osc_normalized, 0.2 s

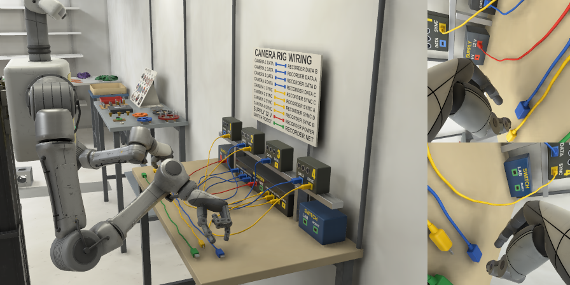R 483 -378 54, 0 -65 -76, 100 -1 1, 13, tips 15 30 135, 17 71 136, 7 47 80, -11 44 71. L 492 316 54, 1 64 -77, -100 2 0, 13, tips 15 -30 134, 17 -72 135, 7 -47 80, -11 -43 71. Base. Camera 57 -1441 652, 35 90 -27, 93 -36 0

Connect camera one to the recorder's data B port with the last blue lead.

[0.000, -0.001, -0.029, 0.000, 0.000, 0.000, 0.75, 0.000, 0.000, 0.000, 0.000, 0.000, 0.000, 0.000, 0.000, 0.000, 0.000, 0.000, 0.000, 0.009, 0.000, -0.030, 0.000, 0.029, 0.014, 0.76, 0.000, 0.000, 0.000, 0.000, 0.000, 0.000, 0.000, 0.000, 0.000, 0.000, 0.000, 0.000, 0.000, 0.000, 0.000]
